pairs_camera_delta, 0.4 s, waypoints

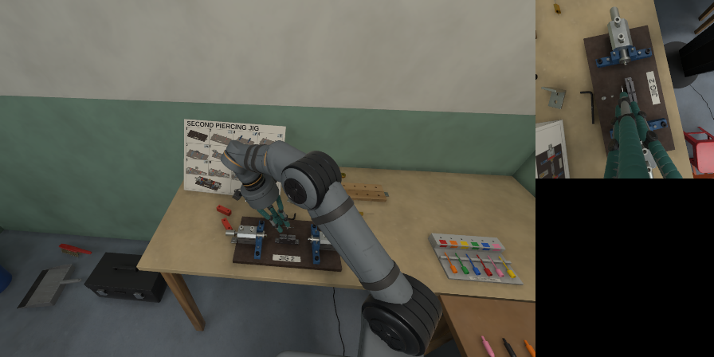R 47 153 779, 42 70 57, 40 43 -81, 19. Base. Camera 714, 0 -75 -66

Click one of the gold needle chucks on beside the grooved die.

position x=-24 y=+26 z=-1 rotation rx=-0.4 ry=+0.9 rz=+0.7 grip=-19 | base forward=+0 left=+0 turn_left=+0.0
